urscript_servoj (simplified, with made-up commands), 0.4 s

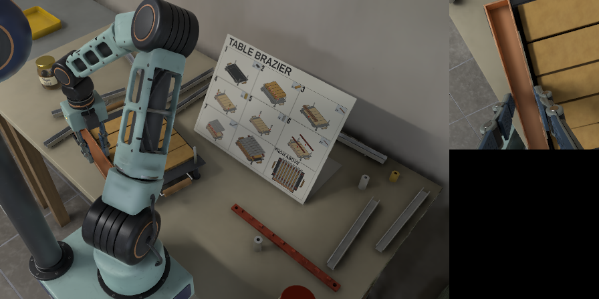R joints -16 39 64 118 -45 52 27, 192 384 99, -1 0 -100, 98 -20 -1, 34. Torso joints 415. Base. Camera -159 -428 963, 51 47 -72, 68 -73 1
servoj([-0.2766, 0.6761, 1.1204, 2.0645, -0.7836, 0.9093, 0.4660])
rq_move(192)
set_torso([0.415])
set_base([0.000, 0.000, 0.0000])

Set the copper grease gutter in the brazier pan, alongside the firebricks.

servoj([-0.2917, 0.6870, 1.0990, 2.0705, -0.8003, 0.8919, 0.4783])
rq_move(213)
